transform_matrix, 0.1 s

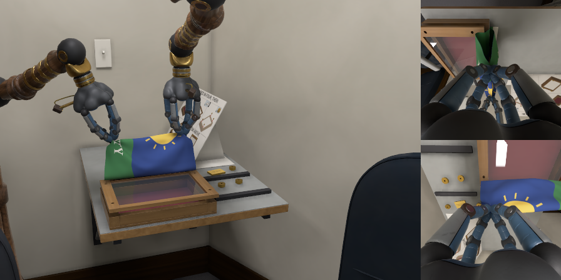R 415 -507 213, 0 0 -100, 14 99 0, 5, tips 0 -13 179, 11 1 180, 0 12 180, -10 -1 179. L 273 -315 212, 20 -28 -94, 17 95 -25, 3, tips 0 11 179, 10 0 180, -2 -11 179, -9 0 178. Base. Camera -886 -980 587, 92 26 -29, 28 -96 1
right matrix: -0.990 0.139 -0.004 0.415 0.139 0.990 0.000 -0.507 0.004 -0.001 -1.000 0.213; gripper: 0.005; thumb: 0.000 -0.013 0.179; index: 0.011 0.001 0.180; middle: 0.000 0.012 0.180; ring: -0.010 -0.001 0.179
left matrix: -0.965 0.172 0.200 0.273 0.111 0.953 -0.281 -0.315 -0.239 -0.249 -0.939 0.212; gripper: 0.003; thumb: 0.000 0.011 0.179; index: 0.010 0.000 0.180; middle: -0.002 -0.011 0.179; ring: -0.009 0.000 0.178
base: 0.000 0.000 0.000

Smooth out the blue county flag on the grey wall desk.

right matrix: -0.990 0.140 -0.001 0.436 0.140 0.990 0.000 -0.492 0.001 0.000 -1.000 0.195; gripper: 0.000; thumb: 0.000 0.011 0.164; index: -0.024 0.000 0.154; middle: 0.000 -0.022 0.156; ring: 0.022 0.000 0.155
left matrix: -0.969 0.167 0.183 0.294 0.117 0.960 -0.254 -0.298 -0.218 -0.224 -0.950 0.195; gripper: 0.000; thumb: 0.000 -0.012 0.164; index: -0.024 0.000 0.154; middle: 0.000 0.021 0.155; ring: 0.022 0.000 0.156
